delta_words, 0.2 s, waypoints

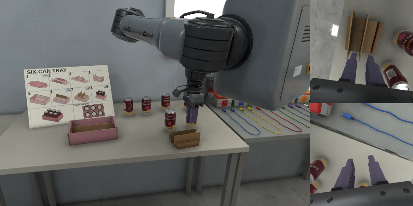R 363 362 1090, 0 100 0, 66 0 -75, 32. L 165 400 840, 0 100 0, -31 0 95, 23. Base. Camera 511, 1 36 93, 100 -2 0

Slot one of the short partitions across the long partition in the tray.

R right 0 L left 1 down 13 B500500500
